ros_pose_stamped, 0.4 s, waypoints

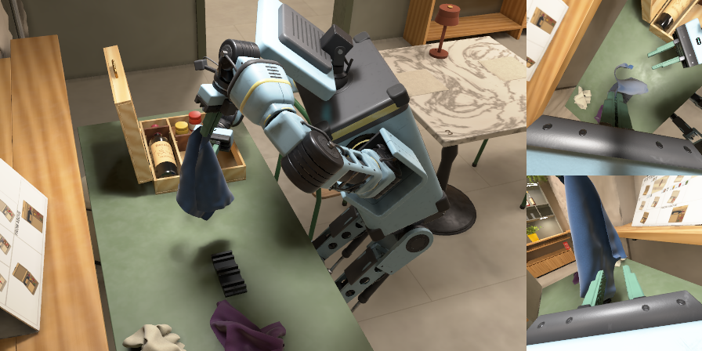R 482 31 228, 38 92 -12, 92 -39 -1, 32. L 474 154 410, 37 -1 -93, -79 -52 -31, 2. Base. Camera 546 1307 1192, -14 -77 -62, -99 16 3
right_pose: {position: {x: 0.4823, y: 0.0311, z: 0.2280}, orientation: {x: -0.625, y: -0.409, z: -0.551, w: 0.372}}
right_gripper: {position: 0.0315}
left_pose: {position: {x: 0.4736, y: 0.1539, z: 0.4100}, orientation: {x: -0.857, y: 0.480, z: -0.165, w: 0.087}}
left_gripper: {position: 0.0018}
base: {forward: 0.0000, left: 0.0000, turn_left: 0.000}

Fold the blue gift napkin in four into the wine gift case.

right_pose: {position: {x: 0.4830, y: 0.0532, z: 0.2407}, orientation: {x: -0.657, y: -0.349, z: -0.586, w: 0.321}}
right_gripper: {position: 0.0331}
left_pose: {position: {x: 0.4724, y: 0.1488, z: 0.4100}, orientation: {x: -0.904, y: 0.385, z: -0.155, w: 0.105}}
left_gripper: {position: 0.0037}
base: {forward: 0.0000, left: 0.0001, turn_left: 0.000}
